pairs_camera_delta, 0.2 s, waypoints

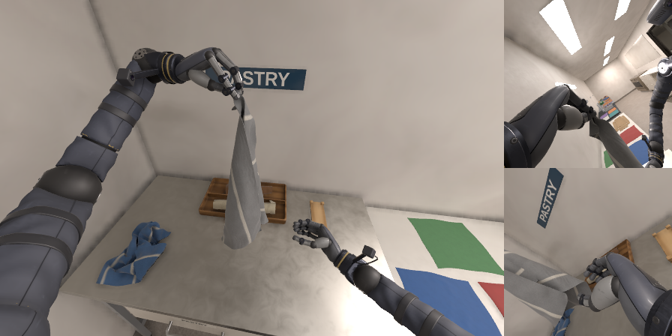R 148 207 638, -98 -13 17, 21 -59 78, 35, tips 15 22 124, 21 72 125, 4 72 125, -13 72 122, -27 74 109. L -37 -155 409, 74 65 16, -58 50 64, 0, tips 13 -51 122, 23 -50 126, 4 -49 125, -13 -47 122, -28 -49 109. Base. Head 9 37. Camera 1654, 0 -80 -60

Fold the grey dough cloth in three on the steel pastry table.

R: position x=-3 y=+2 z=+3 rotation rx=+0.0 ry=-0.6 rz=-0.7 grip=+1 thumb thumb_x=+0 thumb_y=+0 thumb_z=+0 index index_x=+0 index_y=+0 index_z=+0 middle middle_x=+0 middle_y=+0 middle_z=+0 ring ring_x=+0 ring_y=+0 ring_z=+0 little little_x=+0 little_y=+0 little_z=+0 | L: position x=+1 y=+1 z=-1 rotation rx=-0.5 ry=+3.6 rz=+2.7 thumb thumb_x=+5 thumb_y=-23 thumb_z=-12 index index_x=-4 index_y=+18 index_z=-9 middle middle_x=+1 middle_y=+7 middle_z=-3 ring ring_x=+0 ring_y=-1 ring_z=+0 little little_x=+0 little_y=-1 little_z=+0 | base forward=+0 left=+0 turn_left=+0.0
